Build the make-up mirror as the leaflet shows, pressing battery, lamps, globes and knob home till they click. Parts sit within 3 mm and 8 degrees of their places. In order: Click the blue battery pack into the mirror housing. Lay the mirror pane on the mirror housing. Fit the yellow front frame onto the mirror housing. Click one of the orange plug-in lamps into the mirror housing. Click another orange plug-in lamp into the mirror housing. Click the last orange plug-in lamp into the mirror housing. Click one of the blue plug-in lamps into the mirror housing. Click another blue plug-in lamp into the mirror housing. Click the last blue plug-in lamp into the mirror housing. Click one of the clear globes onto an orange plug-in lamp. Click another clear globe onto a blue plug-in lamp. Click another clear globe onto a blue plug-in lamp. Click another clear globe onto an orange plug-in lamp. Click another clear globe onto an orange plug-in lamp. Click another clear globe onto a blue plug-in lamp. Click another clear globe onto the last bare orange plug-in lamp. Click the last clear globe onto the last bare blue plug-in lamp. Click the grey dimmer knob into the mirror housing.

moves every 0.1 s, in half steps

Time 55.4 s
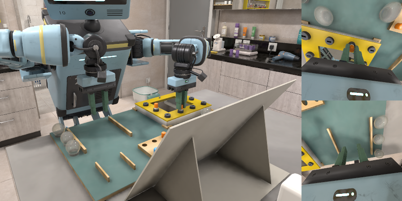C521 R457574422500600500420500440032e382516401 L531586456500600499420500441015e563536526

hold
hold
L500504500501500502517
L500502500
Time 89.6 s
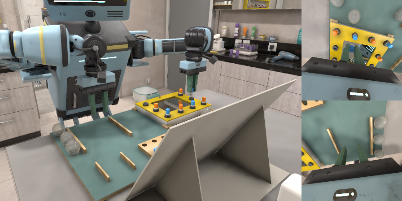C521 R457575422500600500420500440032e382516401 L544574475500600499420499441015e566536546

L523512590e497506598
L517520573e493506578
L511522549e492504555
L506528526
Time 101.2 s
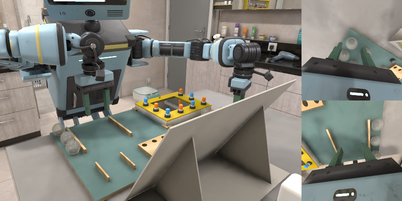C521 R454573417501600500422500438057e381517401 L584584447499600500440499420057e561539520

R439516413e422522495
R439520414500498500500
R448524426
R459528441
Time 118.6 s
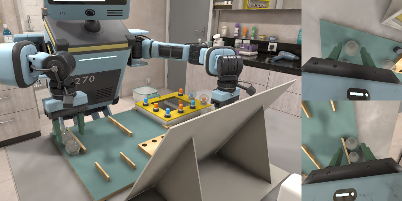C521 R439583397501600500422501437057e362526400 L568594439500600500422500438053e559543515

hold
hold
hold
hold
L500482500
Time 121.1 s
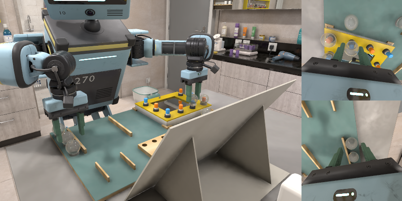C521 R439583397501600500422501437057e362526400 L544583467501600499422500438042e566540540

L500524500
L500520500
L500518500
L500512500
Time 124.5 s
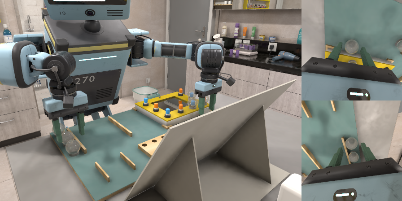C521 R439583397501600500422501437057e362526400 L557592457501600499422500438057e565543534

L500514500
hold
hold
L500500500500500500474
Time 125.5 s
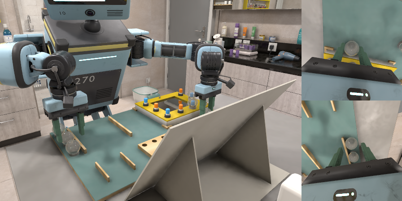C521 R439583397501600500422501437057e362526400 L557594457501600499422500438042e565544534

L502466499
L502440499
L500422504
L487420527
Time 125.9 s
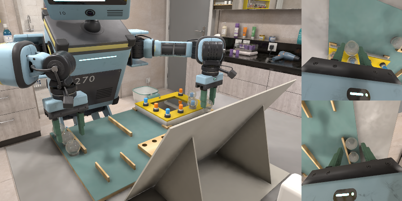C521 R439583397501600500422501437057e362526400 L557582457501600498422500438042e565540534

L478432552
L472448574e507474560
L466462587
L463474590503500503500
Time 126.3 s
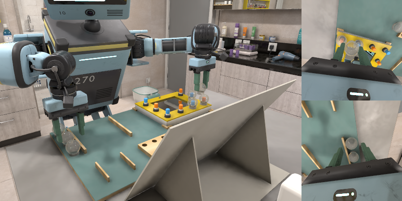C521 R439583397501600500422501437057e362526400 L551570472501600498422500438042e566535545

L462482593
L462490593
L462496593
L463506590
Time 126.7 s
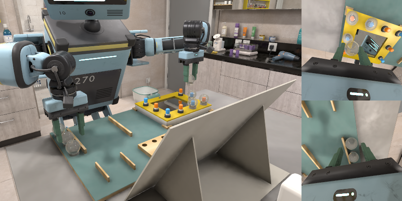C521 R439583397501600500422501437057e362526400 L543567492501600499421500438042e565535562

L467516583
L475526562
L483532539
L492534518
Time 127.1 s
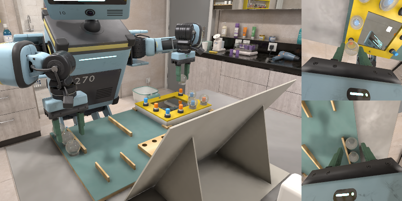C521 R439583397501600500422501437057e362526400 L538572505501600499422500438042e562537575

L498530505
L500518500
L500510500
hold
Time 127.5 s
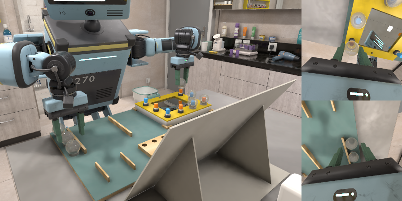C521 R439583397501600500422501437057e362526400 L537576506500600500422500438042e562538577

hold
hold
L500508500
L499520503
L499528503
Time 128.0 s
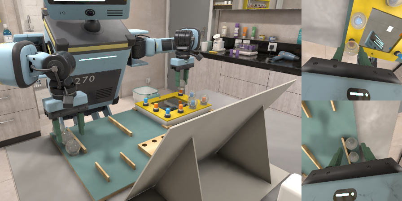C521 R439583397501600500422501437057e362526400 L537579506500600500422500438042e561538578

L499530503
L500528500
L500524500
L500520500
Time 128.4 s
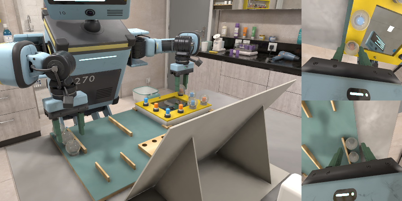C521 R439583397501600500422501437057e362526400 L537584506500600500422500438042e561540579

L500518500
L500510500
hold
hold
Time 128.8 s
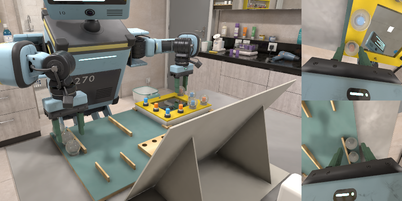C521 R439583397501600500422501437057e362526400 L537586506500600499422500438042e561540579

L502504499501500502515
L502502499
hold
hold
hold
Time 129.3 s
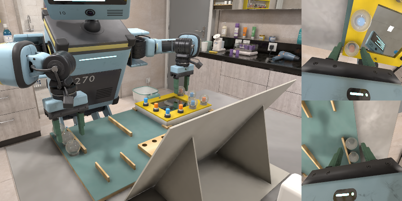C521 R439583397501600500422501437057e362526400 L537586506500600500422500438057e561540579

L502484499
L501466497
L501442493
L499426481e512480467
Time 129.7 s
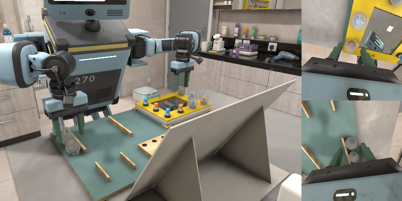C521 R439583397501600500422501437057e362526400 L538579505500600499422499438057e562539577

L496432452e521476433
L494450422e523478402
L492470406e518484391
L492484400e510486392
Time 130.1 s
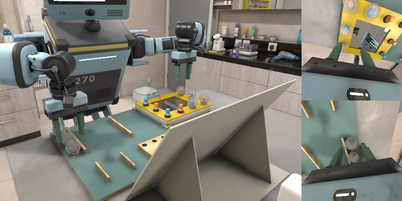C521 R439584397501600500422501437057e362526400 L537568491500600500422500438057e565534559

L491494398
L491502398
L492508400
L494510399
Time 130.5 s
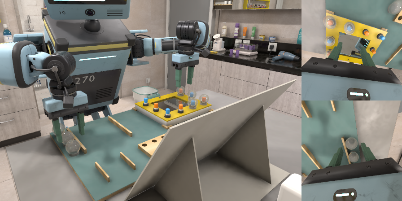C521 R439583397501600500422501437057e362526400 L535567469499600500422500438057e565533537

L494514399
L491518398
L492522400e469500413
Re498496501 L494524401e465496419
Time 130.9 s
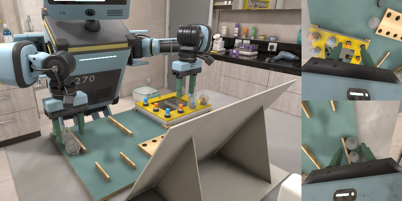C521 R440584397501600500422501437057e362527400 L533571447499600500422499438057e559533517

L495528403
L495530407
L495540424
L496538441
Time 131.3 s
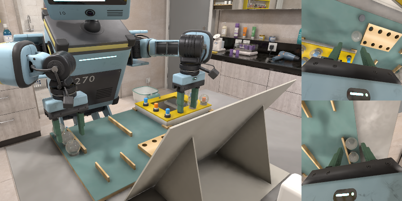C521 R439584397501600500422501437057e362526400 L531577428499600500422499438057e550535501

L500538468
L502536488
L502526499
L502512499
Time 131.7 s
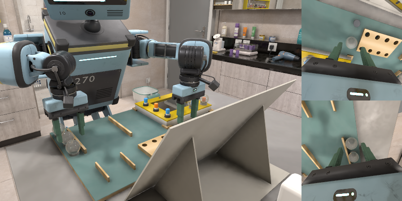C521 R440583397501600500422501437057e362526400 L531584424499600500422499438057e548538498

hold
hold
hold
L499512503499500498500
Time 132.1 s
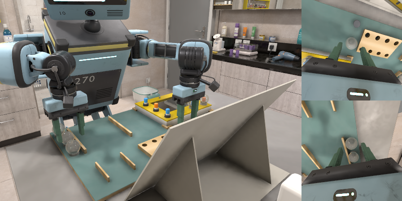C521 R439583397501600500422501437057e362526400 L531584423499600499422499438057e548538498

L497522503498500496500
L497532503
L500534500499500498500
L500532500
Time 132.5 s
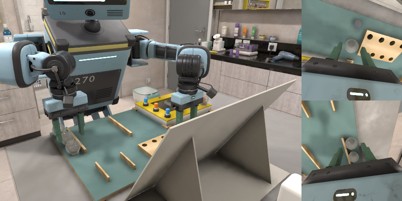C521 R439583397501600500422501437057e362526400 L531591424501600499422500438057e549542499

L500526500
L500514500
hold
hold
L501500502500500500474
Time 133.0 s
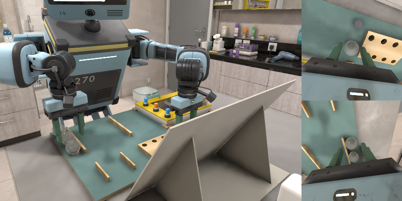C521 R439583397501600500422501437057e362526400 L531594424501600499422500438057e549543499

hold
L500500500
hold
hold
hold
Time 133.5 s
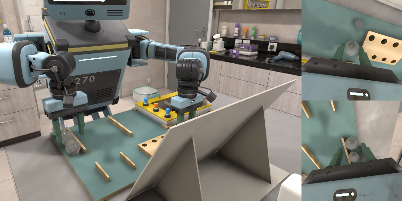C521 R439583397501600500422501437057e362526400 L531594424501600499422500438042e549543499

L501486502
L500468506e503478503
L501454530e517472521
L500446558503500501500e530476542
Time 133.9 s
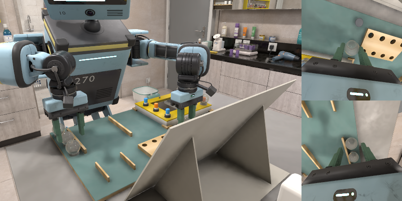C521 R439584397501600500422501437057e362526400 L531588427502600499421500438042e550540501

L499446578e537478559
L498448585502500504500e537480565
L499454587e534482568
L500462584
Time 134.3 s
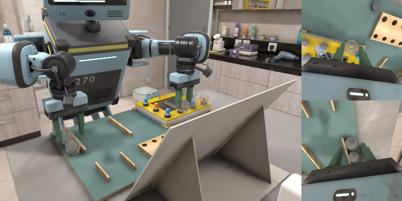C521 R439584397501600500422501437057e362526400 L531577444500600499421500438042e558536515

L498472570503500501500
L498490555
L499506530
L501520513501500502500
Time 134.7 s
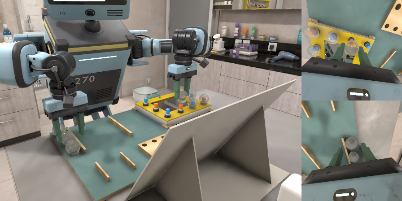C521 R439583397501600500422501437057e362526400 L531574456500600500422500438042e562535524

L499518503
L500510500
hold
hold
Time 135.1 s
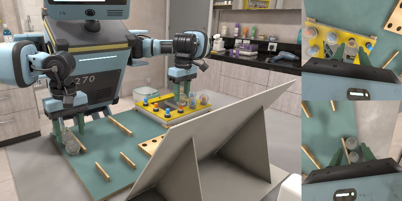C521 R439583397501600500422501437057e362526400 L531577456499600500421500438042e562537525

hold
L500510500
L501520502
L501528502
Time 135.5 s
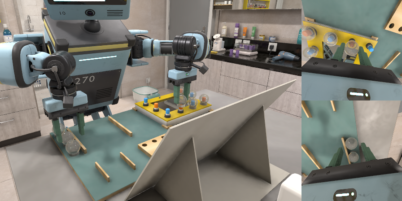C521 R439583397501600500422501437057e362526400 L531580457499600500421500438042e562538525

L500532500
L498530501
L500524500
L500520500
